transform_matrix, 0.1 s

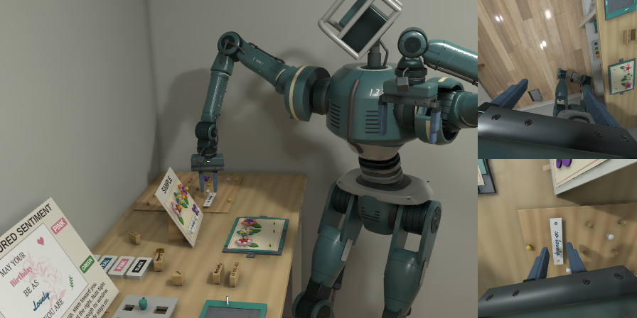R 212 -516 62, 0 -2 -100, 66 -75 1, 33. L 319 239 408, 0 0 -100, 0 -100 0, 110. Base. Camera 1506 762 790, -71 -62 -33, -65 76 -4
right matrix: 0.753 0.657 0.001 0.212 0.657 -0.753 -0.017 -0.516 -0.010 0.013 -1.000 0.062; gripper: 0.033
left matrix: 1.000 0.002 0.001 0.319 0.002 -1.000 -0.001 0.239 0.001 0.001 -1.000 0.408; gripper: 0.110
base: 0.000 0.000 0.000

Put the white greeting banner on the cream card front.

right matrix: 0.835 0.551 0.001 0.210 0.550 -0.835 -0.021 -0.520 -0.011 0.018 -1.000 0.053
